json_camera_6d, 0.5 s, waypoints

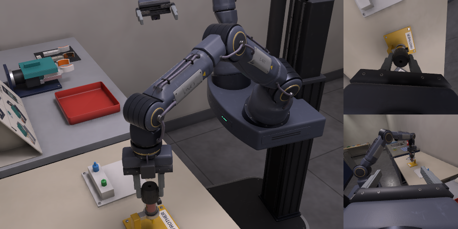R -45 -333 1367, 19 63 -75, -98 17 -11, 110. L -52 184 947, 2 85 53, 100 -6 5, 42. Camera 791, -2 -85 -53
{"right": {"position": [-0.045, -0.333, 1.367], "rotation": [-0.055, -0.760, -0.648, -0.980, 0.166, -0.112], "gripper": 0.110}, "left": {"position": [-0.052, 0.184, 0.947], "rotation": [-0.070, -0.524, 0.849, 0.997, -0.058, 0.047], "gripper": 0.042}}

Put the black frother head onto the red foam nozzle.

{"right": {"position": [-0.045, -0.333, 1.367], "rotation": [-0.054, -0.760, -0.648, -0.980, 0.166, -0.112], "gripper": 0.110}, "left": {"position": [-0.052, 0.185, 0.949], "rotation": [0.037, -0.528, 0.848, 0.999, -0.001, -0.045], "gripper": 0.054}}
